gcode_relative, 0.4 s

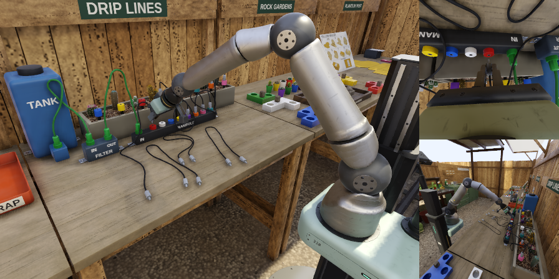R 253 -674 92, 14 -71 -69, 98 21 0, 12. Camera 695 148 495, -58 -66 -48, -75 66 2

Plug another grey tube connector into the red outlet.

G91 G1 X0.8 Y0.0 Z-5.9 A-0.4 B-0.6 C0.0 S0.0
